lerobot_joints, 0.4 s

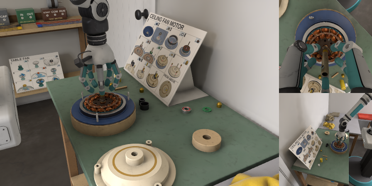R joints -21 11 130 -1 38 -53, 427 141 121, 1 0 -100, 27 96 0, 50, tips 0 -34 147, 31 -10 147, 19 27 147, -19 26 146, -31 -10 146. Torso joints 661. Base. Camera 197 -640 511, 38 80 -46, 90 -43 -1
{"j1.pos": -21.1, "j2.pos": 11.4, "j3.pos": 130.2, "j4.pos": -0.5, "j5.pos": 37.9, "j6.pos": -52.6, "grip.pos": 32, "thumb_x.pos": 0.0, "thumb_y.pos": -33.6, "thumb_z.pos": 146.7, "index_x.pos": 31.4, "index_y.pos": -9.9, "index_z.pos": 146.6, "middle_x.pos": 19.4, "middle_y.pos": 26.7, "middle_z.pos": 146.7, "ring_x.pos": -19.1, "ring_y.pos": 26.3, "ring_z.pos": 146.1, "little_x.pos": -31.4, "little_y.pos": -10.2, "little_z.pos": 146.4, "t1.pos": 660.9, "forward.pos": 0.0, "left.pos": 0.0, "turn_left.pos": 0.0}

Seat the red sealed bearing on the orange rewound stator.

{"j1.pos": -20.7, "j2.pos": 4.3, "j3.pos": 127.8, "j4.pos": 0.0, "j5.pos": 47.8, "j6.pos": -53.4, "grip.pos": 32, "thumb_x.pos": 0.0, "thumb_y.pos": -33.2, "thumb_z.pos": 146.4, "index_x.pos": 31.3, "index_y.pos": -10.3, "index_z.pos": 146.5, "middle_x.pos": 19.4, "middle_y.pos": 26.9, "middle_z.pos": 146.7, "ring_x.pos": -19.1, "ring_y.pos": 26.5, "ring_z.pos": 146.1, "little_x.pos": -31.5, "little_y.pos": -10.3, "little_z.pos": 146.4, "t1.pos": 660.8, "forward.pos": 0.0, "left.pos": 0.0, "turn_left.pos": 0.0}
